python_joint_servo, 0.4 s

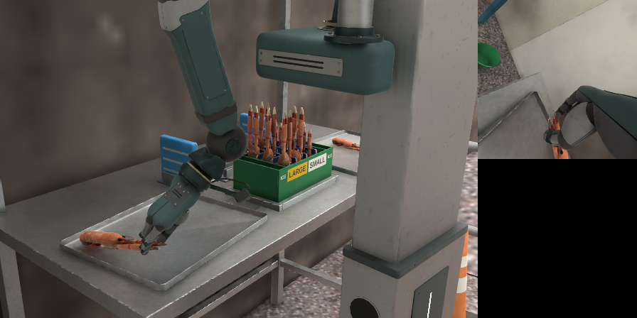R joints -71 75 122 -64 -43, 206 382 61, 48 12 -87, -24 97 0, 14, tips 15 26 124, 15 67 125, 7 44 64. Torso joints 916. Base. Camera -535 859 522, 69 -65 -32, -68 -73 0
arm.servo_j([-1.234, 1.316, 2.137, -1.115, -0.749])
arm.gripper.move(0.014)
arm.move_thumb(0.015, 0.026, 0.124)
arm.move_index(0.015, 0.067, 0.125)
arm.move_middle(0.007, 0.044, 0.064)
torso.move(0.916)
base.move(0.000, 0.000, 0.000)

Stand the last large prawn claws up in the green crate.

arm.servo_j([-1.175, 1.088, 2.296, -1.114, -0.868])
arm.gripper.move(0.000)
arm.move_thumb(0.016, 0.035, 0.122)
arm.move_index(0.016, 0.057, 0.123)
arm.move_middle(0.007, 0.044, 0.063)
